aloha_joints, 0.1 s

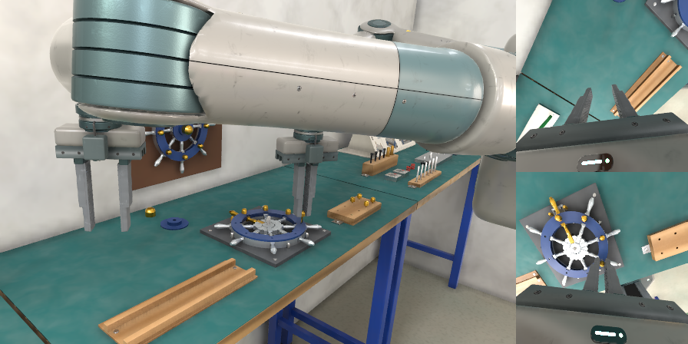R joints 103 0 -108 105 -82 69 -51, 461 110 842, 0 0 -100, -46 -89 0, 12. L joints 107 68 -110 95 96 -85 -17, 575 514 893, 0 0 -100, -67 -74 0, 48. Torso joints 618. Base. Camera -37 809 1186, 65 -71 -29, -73 -68 4
[1.871, 1.191, -1.922, 1.659, 1.669, -1.485, -0.293, 0.38, 1.791, 0.002, -1.889, 1.840, -1.435, 1.207, -0.887, 0.09, 0.618, 0.000, 0.000, 0.000]

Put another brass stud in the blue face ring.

[1.871, 1.191, -1.922, 1.658, 1.669, -1.485, -0.293, 0.38, 1.788, 0.002, -1.892, 1.840, -1.439, 1.204, -0.885, 0.00, 0.618, 0.000, 0.000, 0.000]
